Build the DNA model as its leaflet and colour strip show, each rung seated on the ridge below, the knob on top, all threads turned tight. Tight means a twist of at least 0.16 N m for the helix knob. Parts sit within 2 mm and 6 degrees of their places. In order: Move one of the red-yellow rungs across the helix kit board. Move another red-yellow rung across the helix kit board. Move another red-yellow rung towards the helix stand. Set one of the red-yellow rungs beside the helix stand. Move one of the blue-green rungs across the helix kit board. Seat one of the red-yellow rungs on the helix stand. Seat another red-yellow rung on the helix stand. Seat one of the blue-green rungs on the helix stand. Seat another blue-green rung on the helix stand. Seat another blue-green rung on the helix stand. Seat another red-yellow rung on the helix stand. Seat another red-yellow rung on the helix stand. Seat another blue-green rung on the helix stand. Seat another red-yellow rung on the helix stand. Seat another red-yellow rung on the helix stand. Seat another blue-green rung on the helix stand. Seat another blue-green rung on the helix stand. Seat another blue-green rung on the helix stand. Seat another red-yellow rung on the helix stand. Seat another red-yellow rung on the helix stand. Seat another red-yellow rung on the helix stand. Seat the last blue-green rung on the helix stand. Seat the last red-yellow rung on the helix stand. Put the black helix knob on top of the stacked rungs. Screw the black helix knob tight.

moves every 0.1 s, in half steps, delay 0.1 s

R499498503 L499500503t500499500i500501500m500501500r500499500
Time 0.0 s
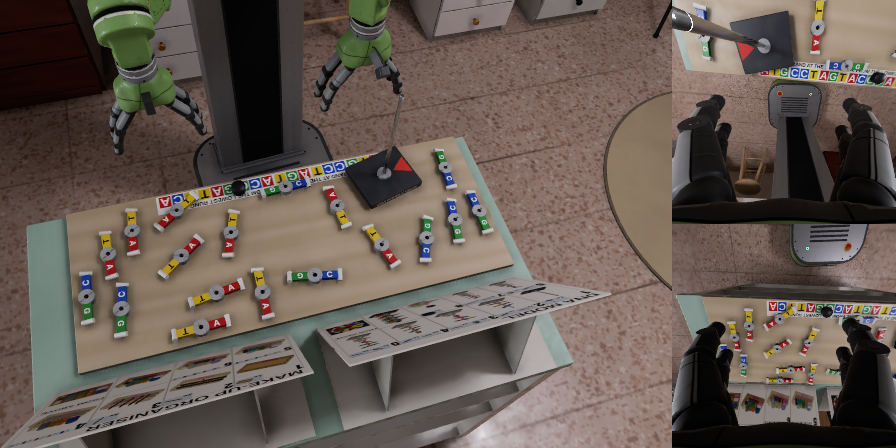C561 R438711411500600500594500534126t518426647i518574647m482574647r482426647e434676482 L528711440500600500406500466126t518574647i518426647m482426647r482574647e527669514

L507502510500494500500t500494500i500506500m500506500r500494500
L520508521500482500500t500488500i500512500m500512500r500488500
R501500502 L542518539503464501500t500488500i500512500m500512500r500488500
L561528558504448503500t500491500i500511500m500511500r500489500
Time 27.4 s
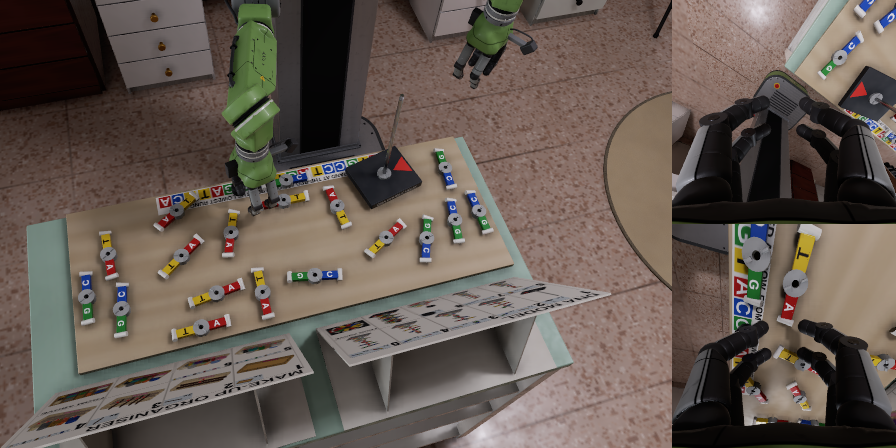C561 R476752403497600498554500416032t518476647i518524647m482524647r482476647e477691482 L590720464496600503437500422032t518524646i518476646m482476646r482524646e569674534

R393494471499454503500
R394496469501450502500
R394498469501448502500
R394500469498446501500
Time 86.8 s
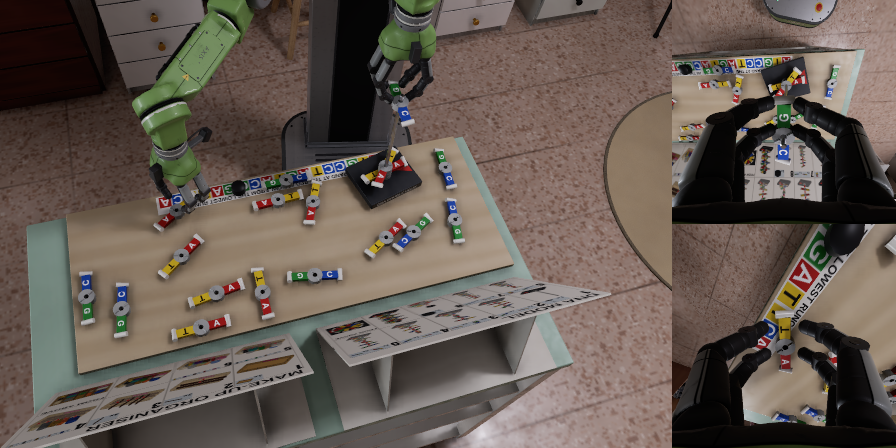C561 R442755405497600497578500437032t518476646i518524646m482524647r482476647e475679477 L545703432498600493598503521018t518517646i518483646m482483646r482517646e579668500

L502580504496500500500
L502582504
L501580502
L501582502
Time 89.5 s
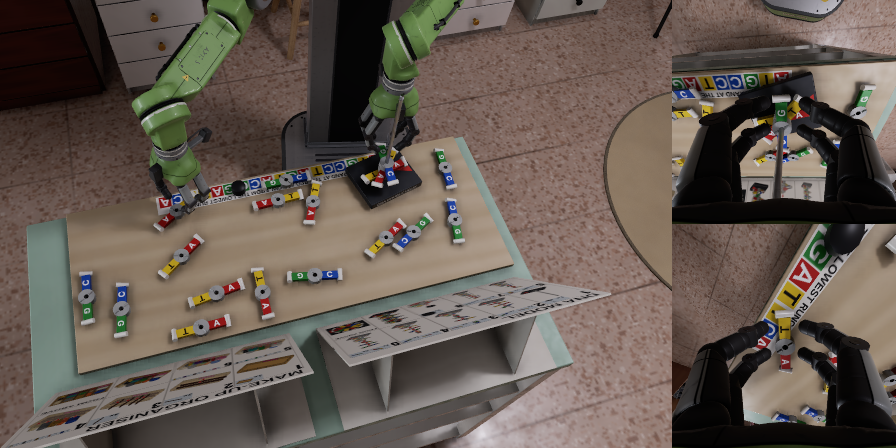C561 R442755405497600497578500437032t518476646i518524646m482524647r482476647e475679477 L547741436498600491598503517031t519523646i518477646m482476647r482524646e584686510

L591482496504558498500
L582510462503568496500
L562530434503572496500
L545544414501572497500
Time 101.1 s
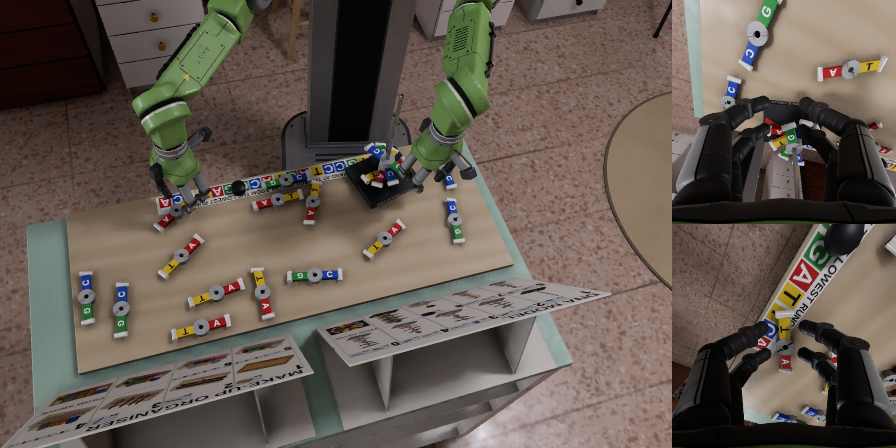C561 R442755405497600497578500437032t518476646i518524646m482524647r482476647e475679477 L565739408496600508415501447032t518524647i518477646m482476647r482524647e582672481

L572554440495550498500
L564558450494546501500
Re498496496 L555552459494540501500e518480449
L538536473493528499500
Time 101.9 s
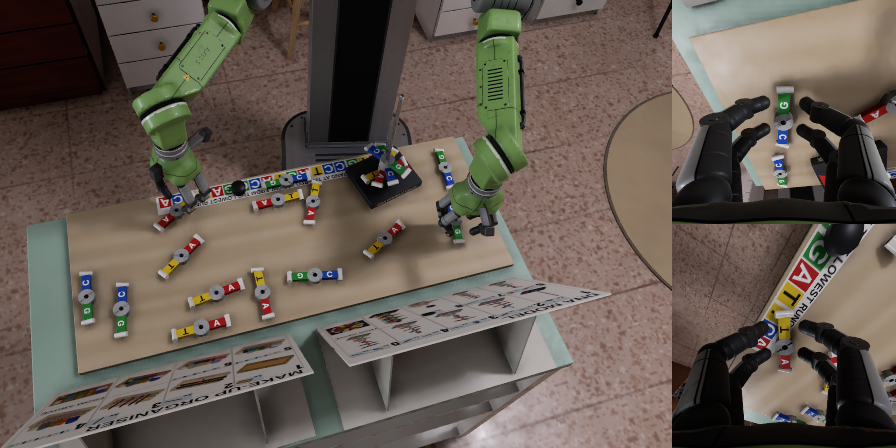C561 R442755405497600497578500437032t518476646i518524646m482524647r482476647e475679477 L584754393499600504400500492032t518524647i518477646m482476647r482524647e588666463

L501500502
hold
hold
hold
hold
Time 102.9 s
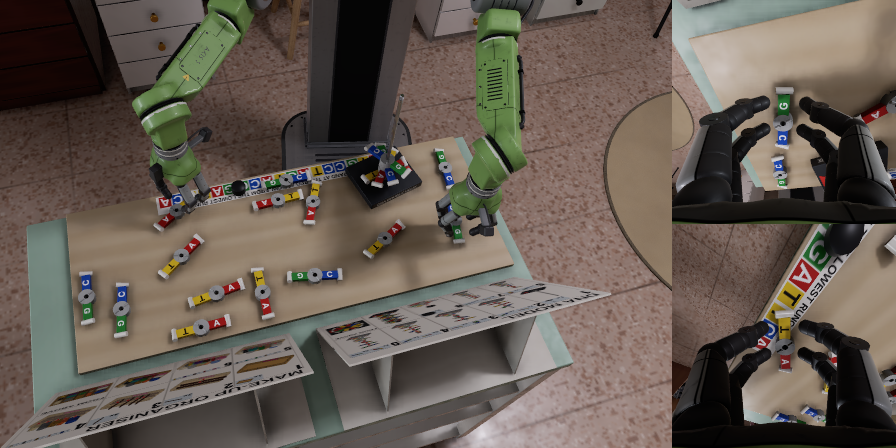C561 R442755405497600497578500437032t518476646i518524646m482524647r482476647e475679477 L584754393500600504400500492032t518524647i518477646m482476647r482524647e588666463

L502498504
L502502504
L502510504
L502518504
L503524501
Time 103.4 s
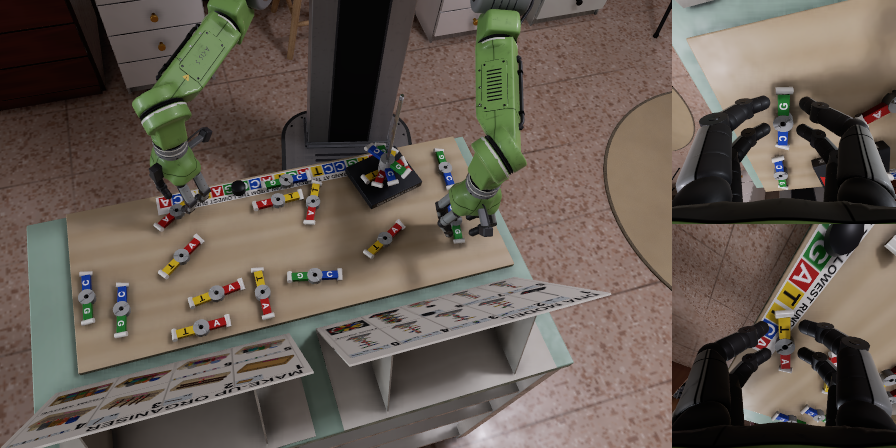C561 R442755405497600497578500437032t518476646i518524646m482524647r482476647e475679477 L584756393500600504400500492032t518524647i518477646m482476647r482524647e588666463

L503522501
L501516502
L500508504
hold
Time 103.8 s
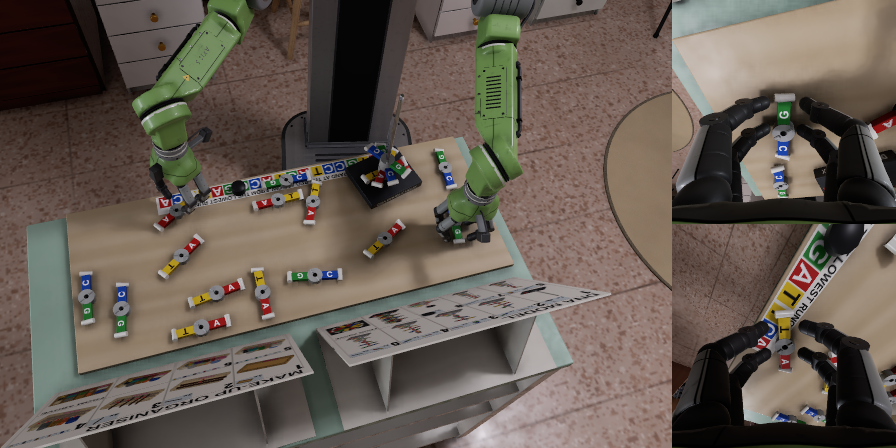C561 R442755405497600497578500437032t518476646i518524646m482524647r482476647e475679477 L584760393500600504400500492032t518524647i518477646m482476647r482524647e588666461

L502498504
hold
Lt500494500i500504501m500506500r500495500
hold
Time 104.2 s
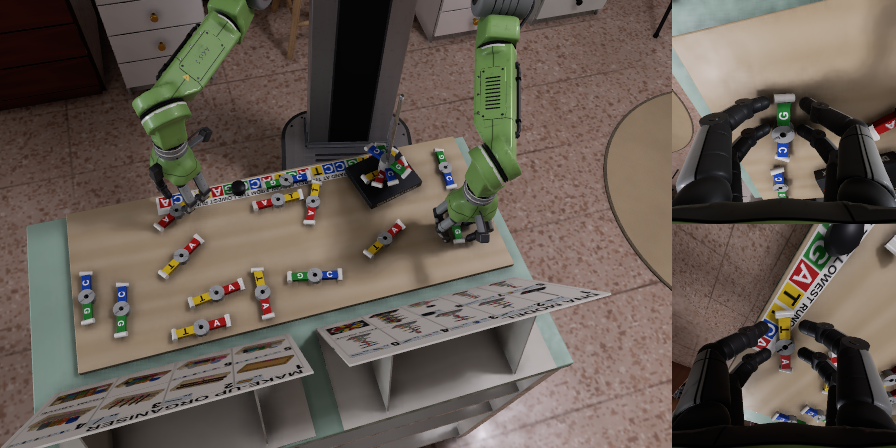C561 R442755405497600497578500437032t518476646i518524646m482524647r482476647e475679477 L584761393500600504400500492032t518524647i518477646m482476647r482524647e588666461

Lt500494500i500504500m500506500r500495500
Lt500494500i500506500m500506500r500495500
Lt500494500i500506500m500503500r500495500
Lt500498499i500502499m500503499r500498499
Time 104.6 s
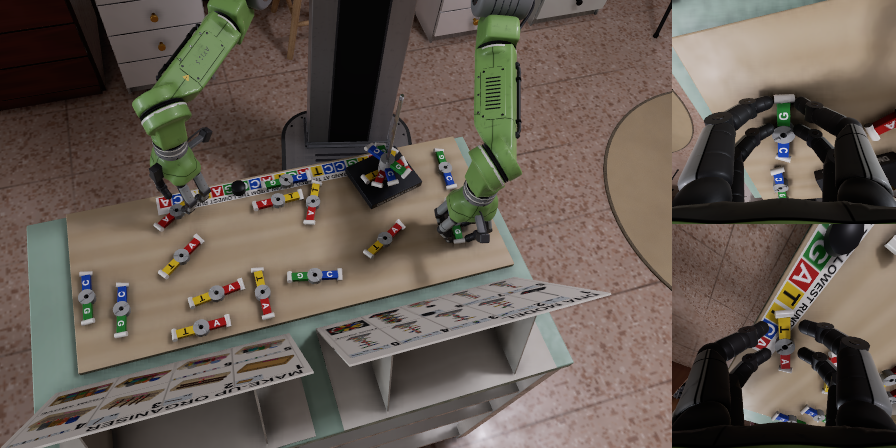C561 R442755405497600497578500437032t518476646i518524646m482524647r482476647e475679477 L584761393500600504400500492021t518518647i518480647m482481647r482519647e588666461

Lt500493497i500510496m500512495r500490496
Lt500488494i500519492m500520491r500482492
Lt500484493i500523490m500524489r500478490
Lm500522491
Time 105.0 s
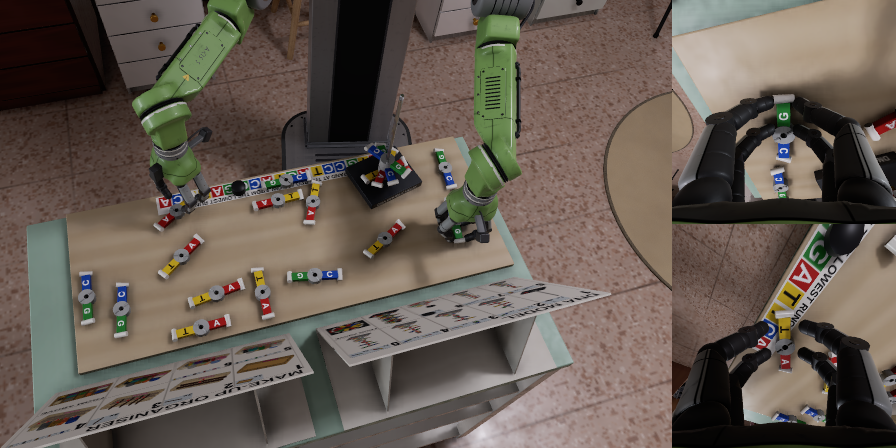C561 R442755405497600497578500437032t518476646i518524646m482524647r482476647e475679477 L584761393500600504400500492019t518516647i518482647m482483647r482518646e588666461

hold
Lt501486494r500479492
hold
hold
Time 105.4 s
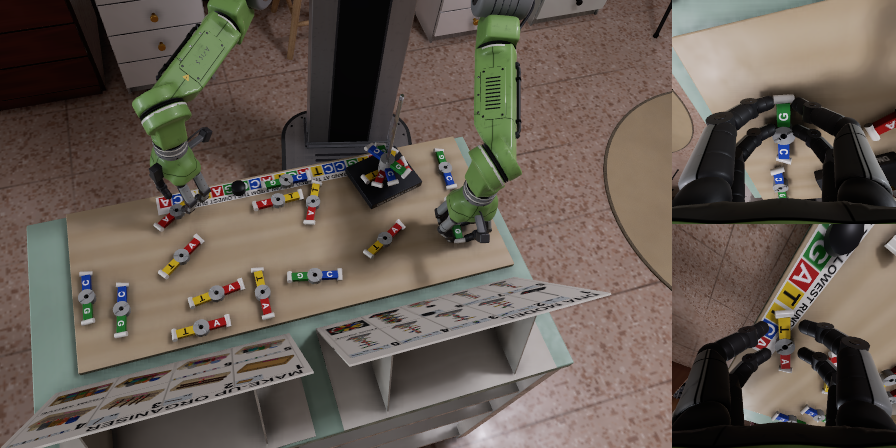C561 R442755405497600497578500437032t518476646i518524646m482524647r482476647e475679477 L584761393500600504400500492017t518516646i518482646m482483646r482517646e588666461

L502480504
L500456504500498500500
L491428505500494500500
L480406504500492500500
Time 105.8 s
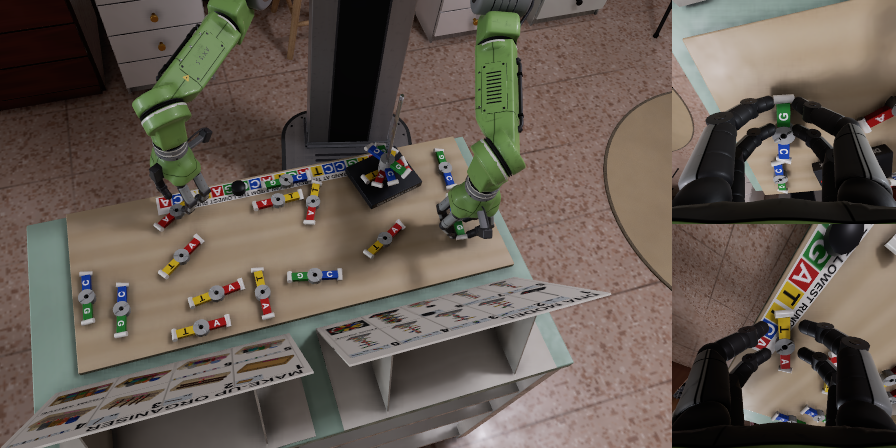C561 R442755405497600497578500437032t518476646i518524646m482524647r482476647e475679477 L583755393500600504400500491018t518516646i518482646m482483646r482517646e588667463

L472394504502488499500
L471390505502486499500
L470390503503486501500
L470390503503486501500
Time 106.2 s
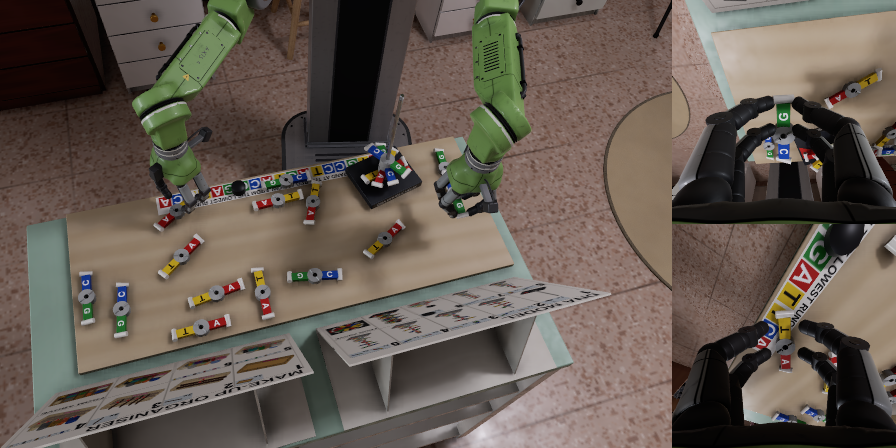C561 R442755405497600497578500437032t518476646i518524646m482524647r482476647e475679477 L578733393500600503401500483018t518516646i518482646m482483646r482517646e586663468

L468390504504484500500
L466390509504480498500
L465392515502474499500
L463396524503466501500
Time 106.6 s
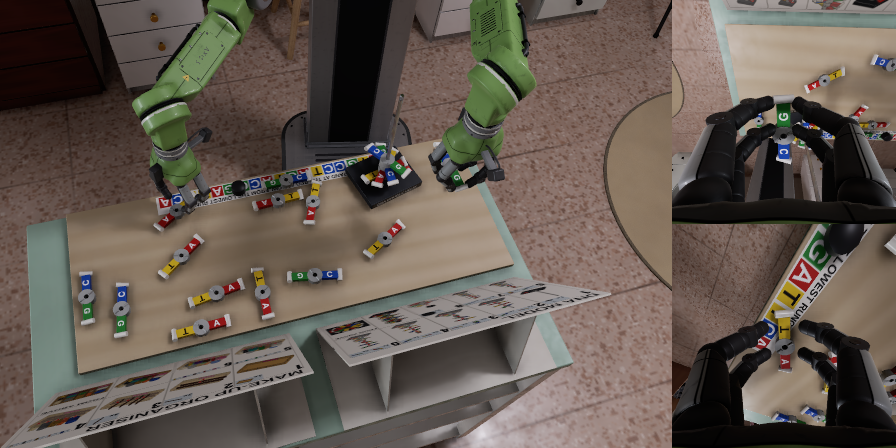C561 R442755405497600497578500437032t518476646i518524646m482524647r482476647e475679477 L572713393500600504404501472018t518516646i518482646m482483646r482517646e583655468

L462404539504452500500
L461414553504440500500
L461438567504432500500
L464458572504428500500e493490545
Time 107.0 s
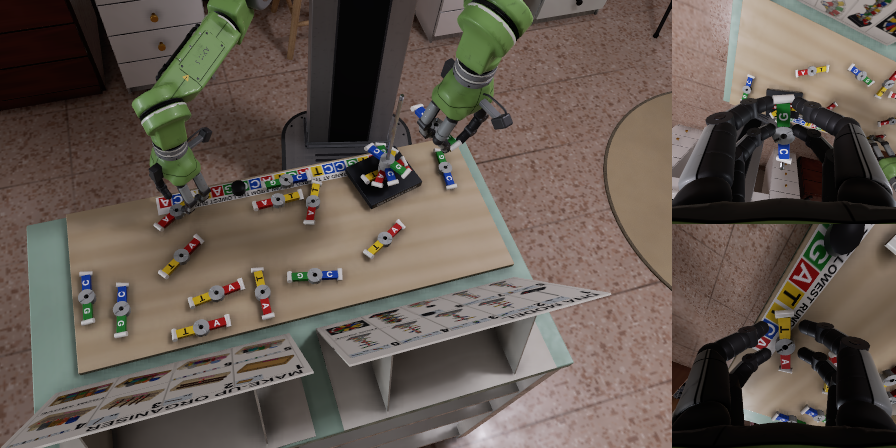C561 R442755405497600497578500437032t518476646i518524646m482524647r482476647e475679477 L562691402498600504421501438018t518516646i518482646m482483646r482517646e580648472

L470480575504426500500e496502552
L473492576504428500500e501512556
L478506573504432500500
L482510564503438501500
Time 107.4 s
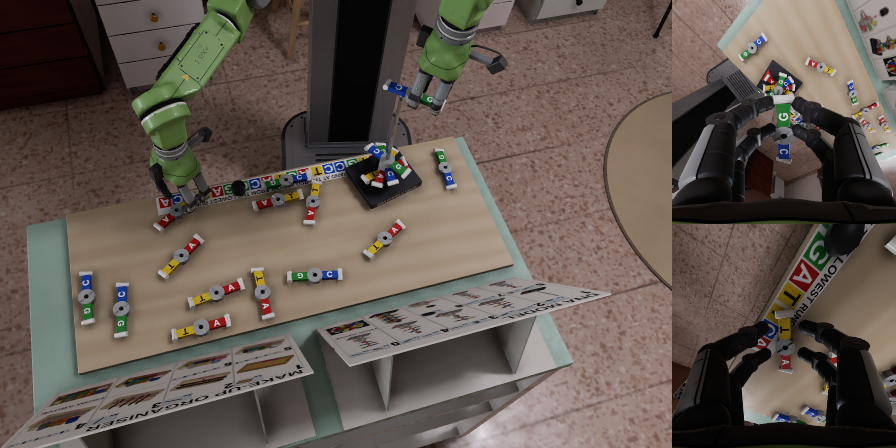C561 R442755405497600497578500437032t518476646i518524646m482524647r482476647e475678477 L555688417495600503463501407018t518516646i518482646m482483646r482517646e580649484

L490518544503460501500
L495522523503480501500
L499518507
L501508502
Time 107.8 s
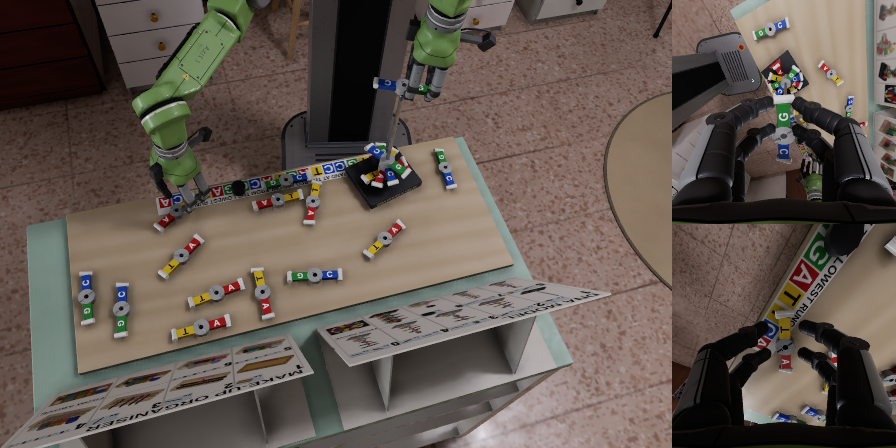C561 R442755405497600497578500437032t518476646i518524646m482524647r482476647e475678477 L553691425494600502486502401018t518516646i518482646m482483646r482517646e580655492

L501502502
hold
hold
hold
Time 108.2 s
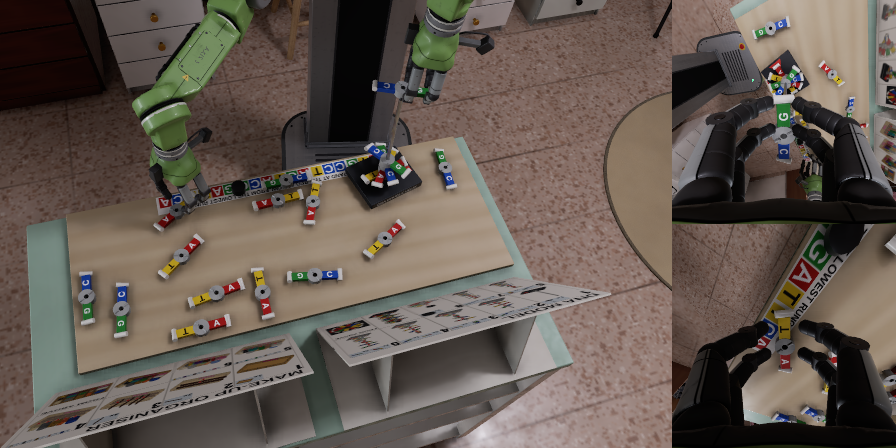C561 R442755405497600497578500437032t518476646i518524646m482524647r482476647e475678477 L553692424494600503487502401018t518516646i518482646m482483646r482517646e580655492

L504502503
L505506502
L504510503
L502512504
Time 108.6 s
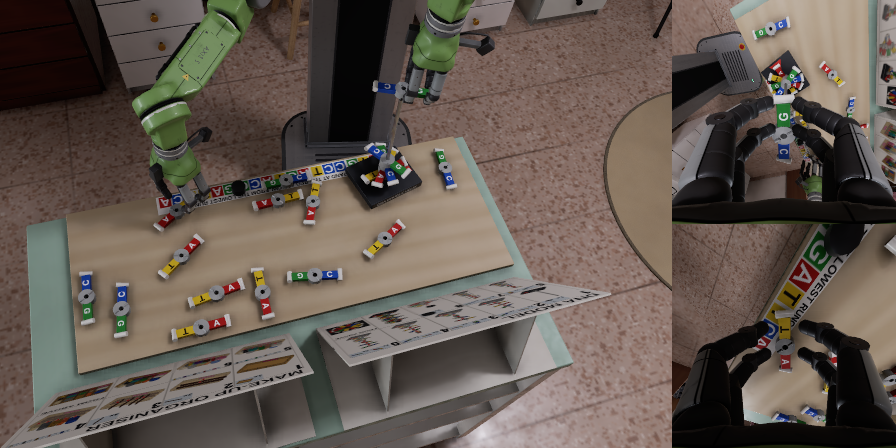C561 R442755405497600497578500437032t518476646i518524646m482524647r482476647e475678477 L553693425494600503487502401018t518516646i518482646m482483646r482517646e580656492

hold
hold
hold
L504506503
L505514502
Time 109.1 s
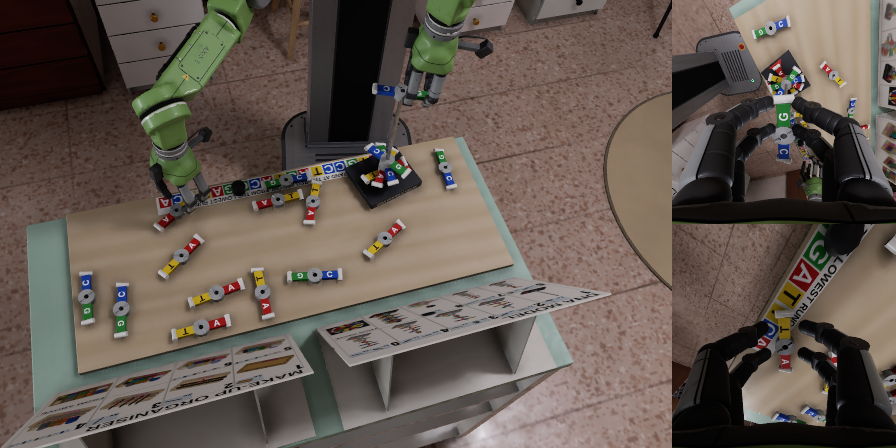C561 R442755405497600497578500437032t518476646i518524646m482524647r482476647e475678477 L553694425494600503487502401018t518516646i518482646m482483646r482517646e580657492

L504528503
L501538502501500502500
L501558502
L502574504
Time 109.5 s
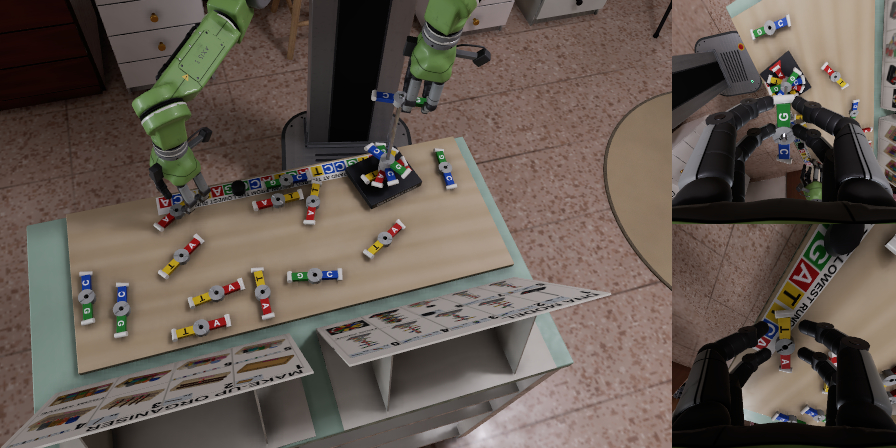C561 R442755405497600497578500437032t518476646i518524646m482524647r482476647e475678477 L553700425494600504487503401018t518516646i518482646m482483646r482518646e581661492

L502584504499500503500
L502586504500500504500
L502586504e506538511
L502584504
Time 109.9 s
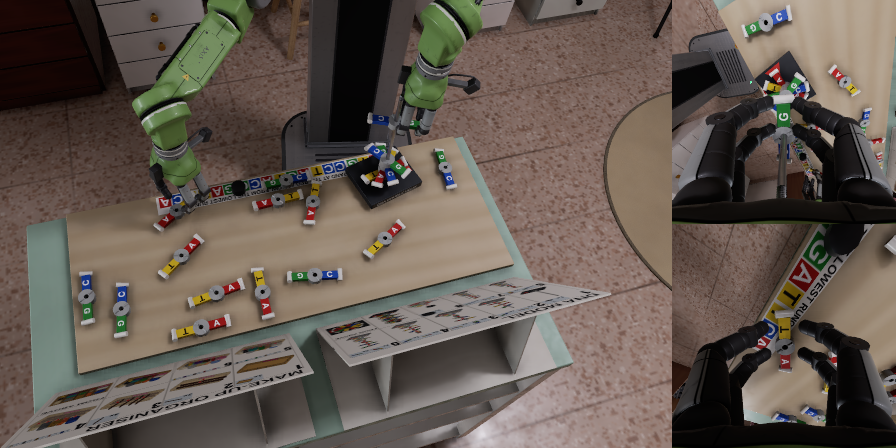C561 R442755405497600497578500437032t518476646i518524646m482524647r482476647e475678477 L553717425492600504487503401018t518516646i518482646m482483646r482518646e581672493

L501582502
L501578502
L502560504
L502538504t500489496i500517493m500516494r500484494
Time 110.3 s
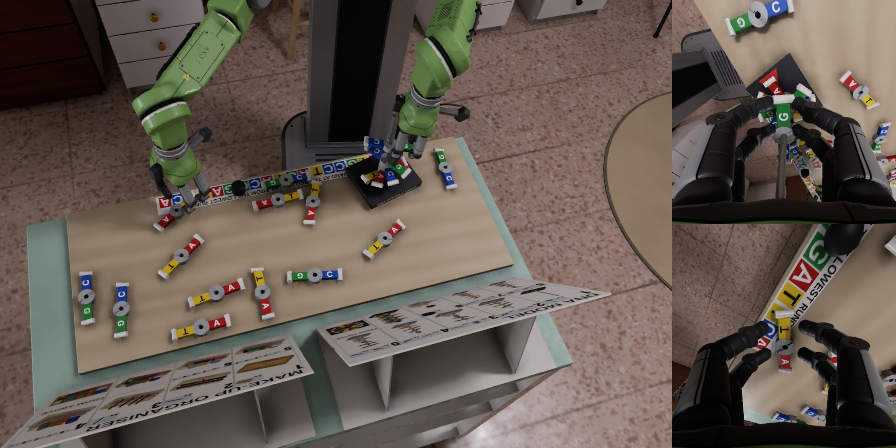C561 R442755405497600497578500437032t518476646i518524646m482524647r482476647e475678477 L553732424492600505487504401018t518516646i518482646m482483646r482518646e582679495

L502516504t500496498i500506498m500505498r500494498
Lt500501500i500499500m500499500r500501500
Lt500501500i500499500m500499500r500501500
Lt500502500i500498500m500499500r500502500
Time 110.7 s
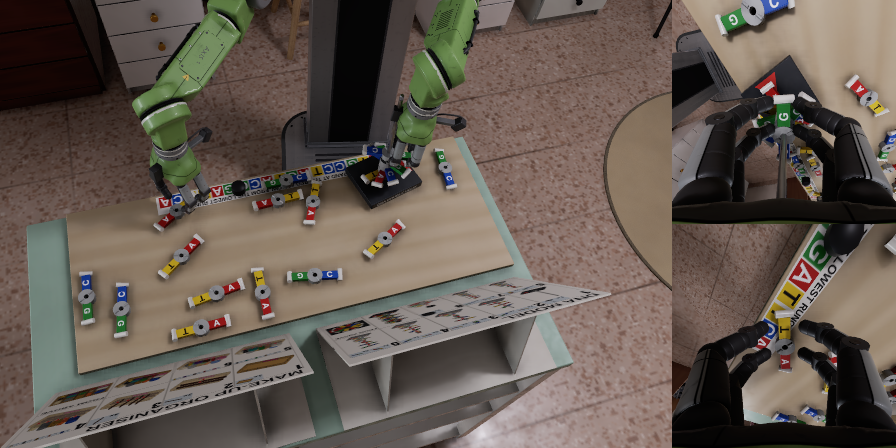C561 R442755405497600497578500437032t518476646i518524646m482524647r482476647e475678477 L553740425492600504487503401020t518517646i518481647m482482647r482519646e582680496

L501500502t500502500i500498500m500498500r500502500
Lt500506500i500495500m500494500r500505500
Lm500495500
Li500498500r500503500
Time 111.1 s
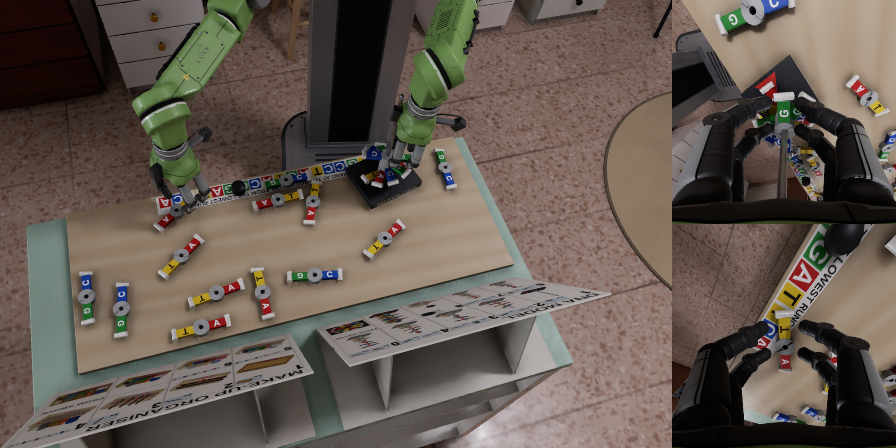C561 R442755405497600497578500437032t518476646i518524646m482524647r482476647e475678477 L553740425492600504487503401025t518520647i518478647m482480647r482522647e582680496

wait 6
L503500501
hold
hold
L501498502
L503496501
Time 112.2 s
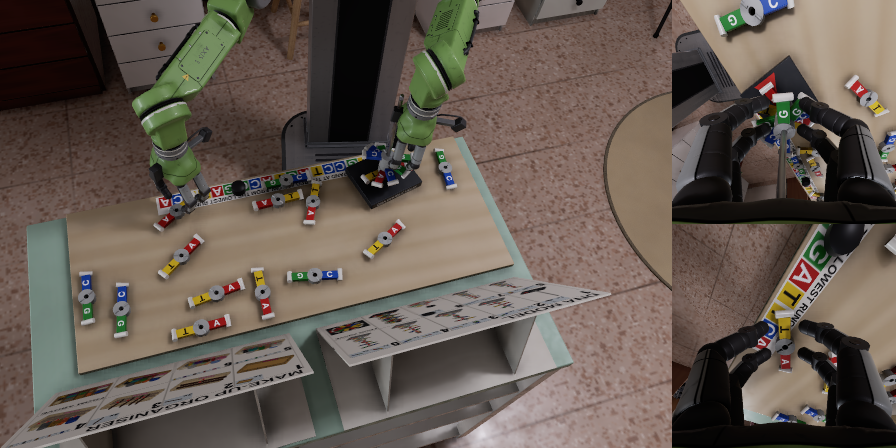C561 R442755405497600497578500437032t518476646i518524646m482524647r482476647e475678477 L553740424492600504487503401032t518524647i518476647m482476647r482525647e582681495

L512484501
L520470496
L531456474498496501500
L538448448497492499500
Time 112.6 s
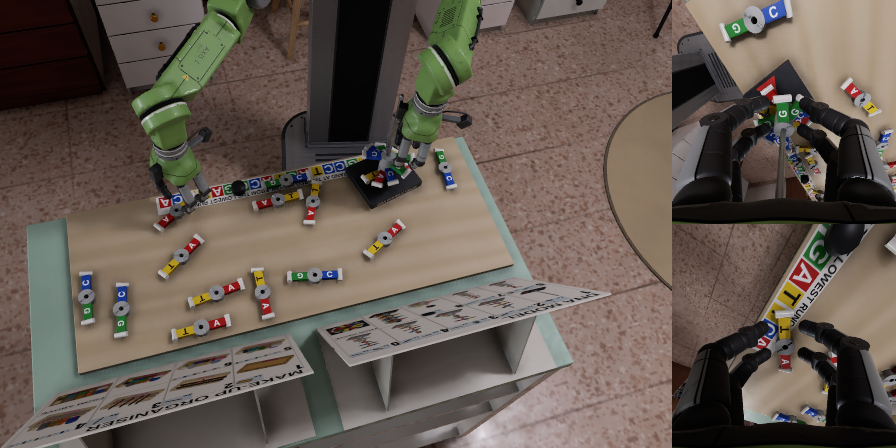C561 R442755405497600497578500437032t518476646i518524646m482524647r482476647e475678477 L556736423492600504487503401032t518524647i518476647m482476647r482525647e583680495

L535458422499478498500
L525478407501464497500
L501514409499448498500
L476548422498436496500
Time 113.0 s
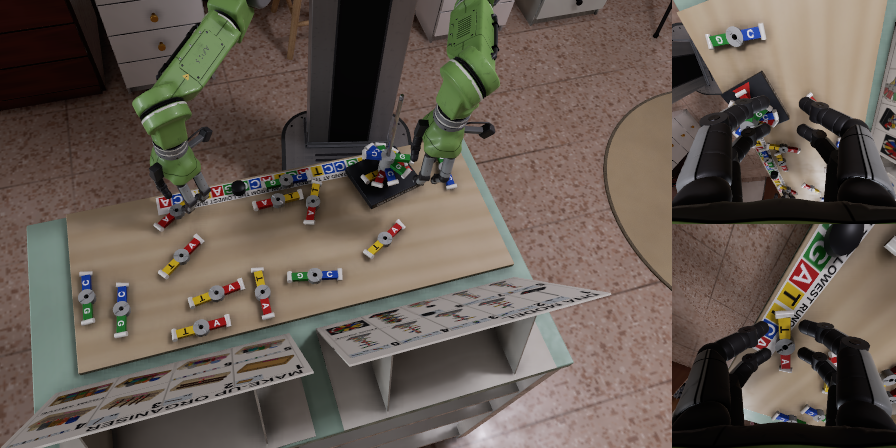C561 R442755405497600497578500437032t518476646i518524646m482524647r482476647e475678477 L562729406492600502507503400032t518524647i518476647m482476647r482525647e583674483

L459574445498432496500
L453582459496432497500
L457580471496436497500
L466570480496444497500
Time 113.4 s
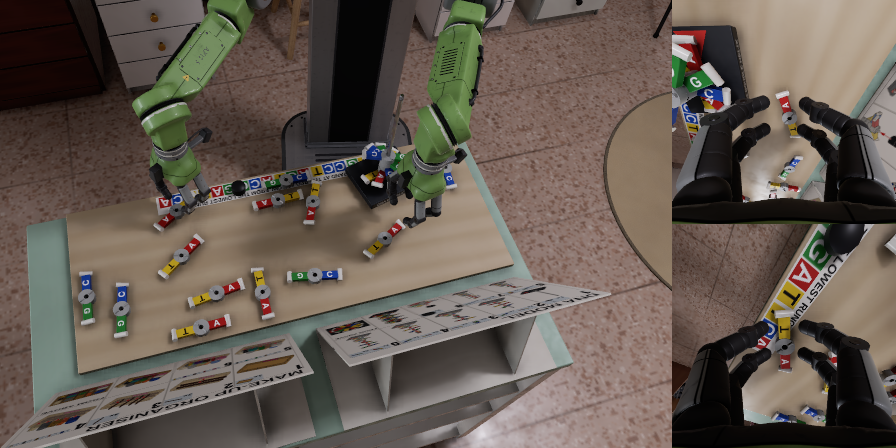C561 R442755405497600497578500437032t518476646i518524646m482524647r482476647e475678477 L554745394495600500552502415032t518524647i518476647m482476647r482525647e578672470

L481548490495462498500
L493528499496478500500
L501514506497490499500
hold
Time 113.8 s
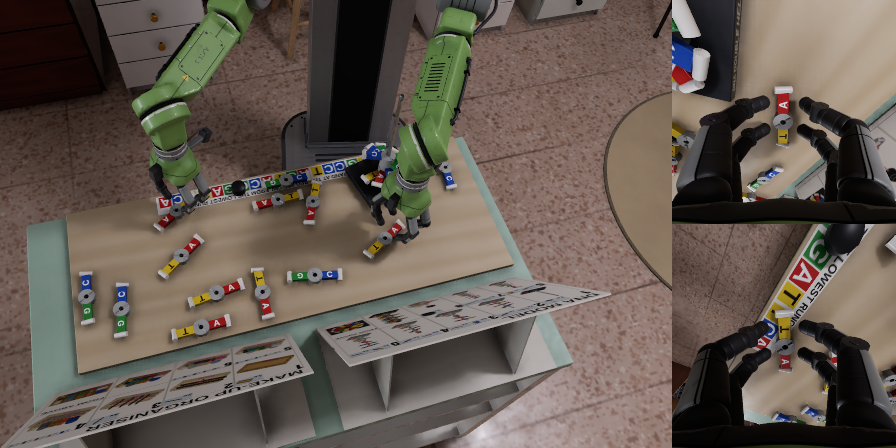C561 R442755405497600497578500437032t518476646i518524646m482524647r482476647e475678477 L550754391497600497571500430032t518524647i518476647m482476647r482525647e574670465

hold
hold
L500508504
L500516504
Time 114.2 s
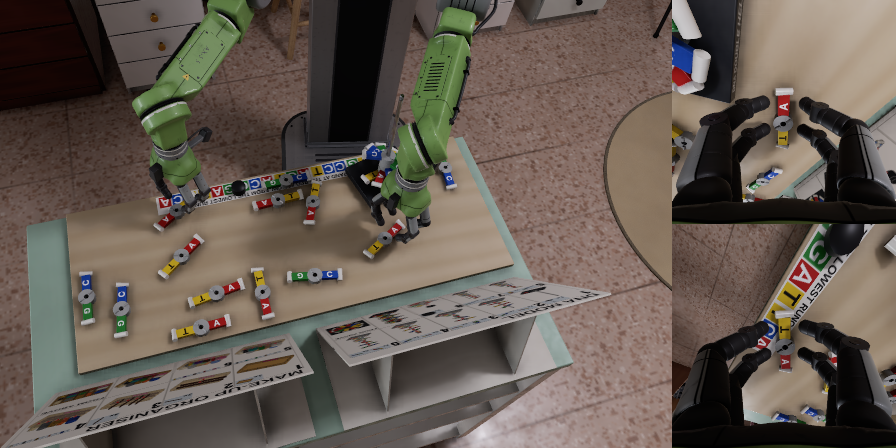C561 R442755405497600497578500437032t518476646i518524646m482524647r482476647e475678477 L550754392497600497572500430032t518524647i518476647m482476647r482525647e574670465

L500524504
L501524502
L502520504
L502512504
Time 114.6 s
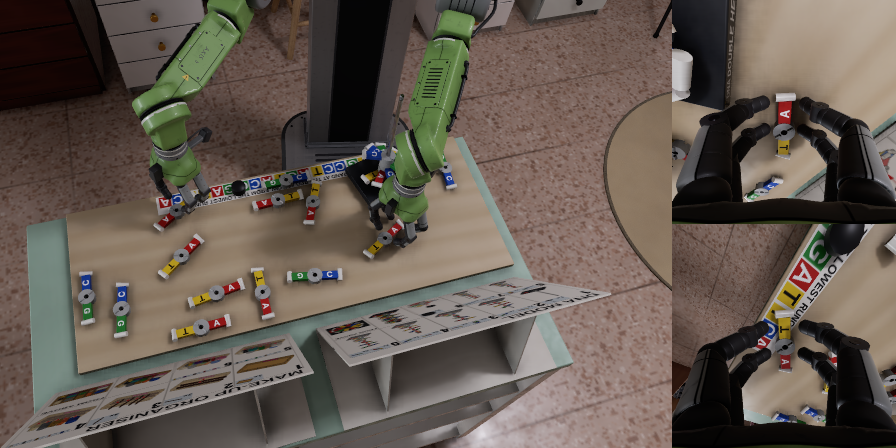C561 R442755405497600497578500437032t518476646i518524646m482524647r482476647e475678477 L550760392497600497572500430032t518524647i518476647m482476647r482525647e573669464

hold
L502500504
Lt500497500i500503500m500503500r500497500
Lt500495500i500505500m500506500r500495500
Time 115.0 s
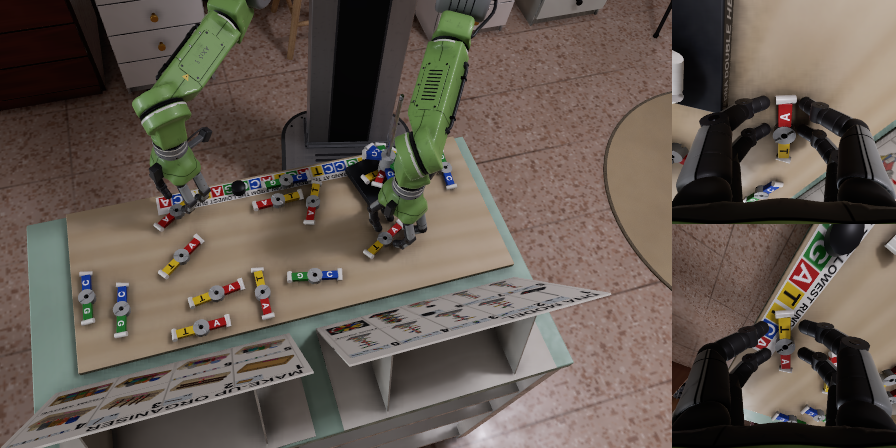C561 R442755405497600497578500437032t518476646i518524646m482524647r482476647e475678477 L550761392497600497572500430031t518524647i518476646m482476647r482525647e573668463

Lt500495500
Lt500495500i500505500m500506500r500495500
Lt500495500i500505500m500506500r500495500
Lt500495500i500505500m500503500r500495500
